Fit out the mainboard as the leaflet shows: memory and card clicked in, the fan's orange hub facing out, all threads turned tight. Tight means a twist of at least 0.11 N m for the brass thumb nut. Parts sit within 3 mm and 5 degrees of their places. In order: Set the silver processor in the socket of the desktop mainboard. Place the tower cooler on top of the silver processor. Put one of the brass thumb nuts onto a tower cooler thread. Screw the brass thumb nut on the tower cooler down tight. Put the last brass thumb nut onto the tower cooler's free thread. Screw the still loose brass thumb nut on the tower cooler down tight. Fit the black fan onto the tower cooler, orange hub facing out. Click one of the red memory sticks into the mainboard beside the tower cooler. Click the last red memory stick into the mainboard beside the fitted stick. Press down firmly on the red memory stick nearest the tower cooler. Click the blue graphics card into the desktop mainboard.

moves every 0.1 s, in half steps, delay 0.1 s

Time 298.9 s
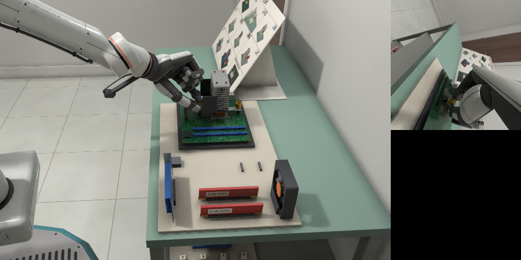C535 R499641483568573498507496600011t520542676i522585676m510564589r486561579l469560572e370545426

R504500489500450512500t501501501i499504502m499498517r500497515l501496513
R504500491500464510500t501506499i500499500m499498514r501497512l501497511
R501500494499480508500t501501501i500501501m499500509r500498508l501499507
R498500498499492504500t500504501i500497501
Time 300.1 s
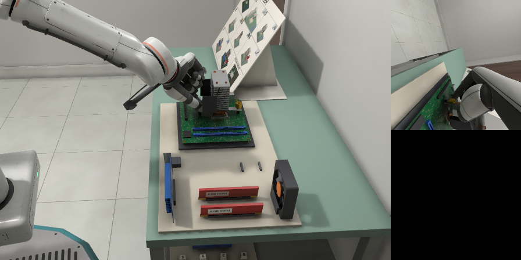C535 R500642482560578519475496597001t521550677i523581678m509562602r486557591l470556582e381547426

Rt504533487i506469486m501500496r500500496l501501496
Rm500500496r500501496
Rm500500496r500501496l500501497
Rm500500496r500501496l500501497
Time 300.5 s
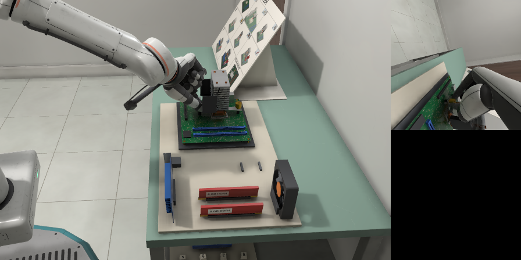C535 R500642482560578519475496597000t521550677i523581678m509562597r486557586l470557577e381547426

Rm500500496r499501496l500501497
Rm500500496l500501497
Rm500501496r499502498
hold
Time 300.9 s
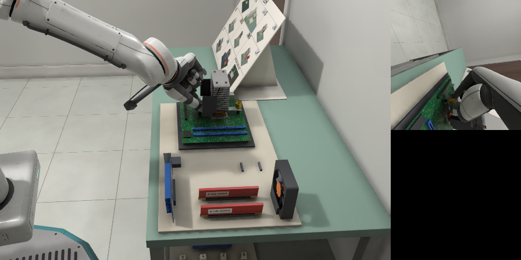C535 R500642482560578519475496597000t521550677i523581678m509563592r486558581l469559574e381547426

hold
R498498502501516496500m500501499r500502498l500501499
R497498506501532492500
R497498508500542490500
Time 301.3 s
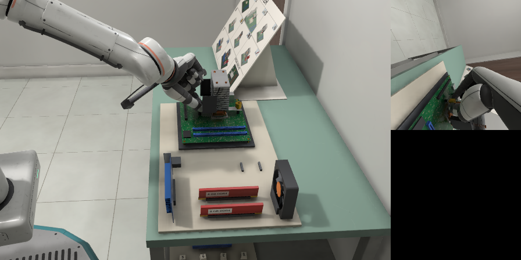C535 R500642482563577512486496599002t521549677i523580678m510564589r486561579l469560572e377546426

R499498508500546490500
R499498508500544490500
R495498505499536492500t506534487i506471487
R491498505499522494500
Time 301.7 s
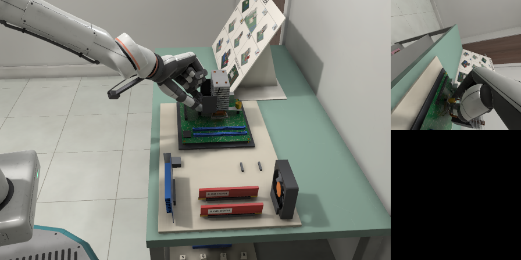C535 R501642482568573491517496598000t520551676i523579677m509564589r486561579l468560572e369545426

hold
hold
hold
R494496501t504517495i503485495
